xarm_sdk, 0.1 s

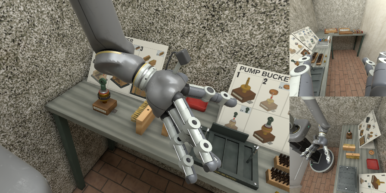R 421 -266 322, -1 -96 -29, -100 2 -6, 152, tips 0 -93 176, 30 123 159, 0 90 178, -30 123 159. Base. Camera 106 -239 586, 72 35 -60, 47 -88 6
arm.set_servo_cartesian([420.5, -266.2, 322.0, -168.4, -72.7, -102.5])
arm.set_gripper_position(850)
arm.move_thumb(0.0, -92.6, 175.9)
arm.move_index(30.3, 122.5, 159.0)
arm.move_middle(0.0, 90.2, 178.2)
arm.move_ring(-30.3, 122.5, 159.0)
base.move(0.0, 0.0, 0.0)

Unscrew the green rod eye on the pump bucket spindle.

arm.set_servo_cartesian([420.6, -266.1, 303.0, -168.2, -72.7, -102.7])
arm.move_thumb(0.0, -92.3, 176.1)
arm.move_index(30.3, 125.1, 156.4)
arm.move_middle(0.0, 90.1, 178.2)
arm.move_ring(-30.3, 125.1, 156.4)
base.move(0.2, 0.0, 0.0)
